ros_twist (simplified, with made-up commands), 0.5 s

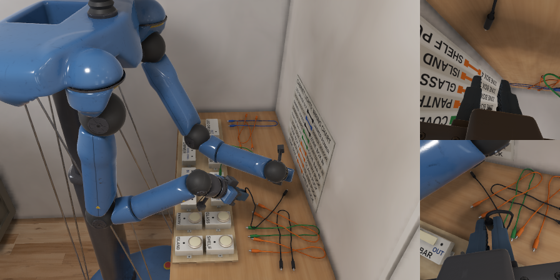R 442 -61 198, 59 49 -65, 64 -77 0, 10. L 600 162 116, 24 72 -65, -95 30 -2, 25. Base. Camera 436 -912 1059, -10 80 -60, 99 13 1

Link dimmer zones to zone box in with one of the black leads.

right_twist: {linear: {x: 0.000, y: 0.000, z: 0.000}, angular: {x: 0.00, y: 0.00, z: 0.00}}
right_gripper: {position: 0.000}
left_twist: {linear: {x: 0.017, y: -0.035, z: -0.135}, angular: {x: -0.24, y: 0.14, z: -0.27}}
left_gripper: {position: 0.025}
cmd_vel: {linear: {x: 0.000, y: 0.000}, angular: {z: 0.000}}
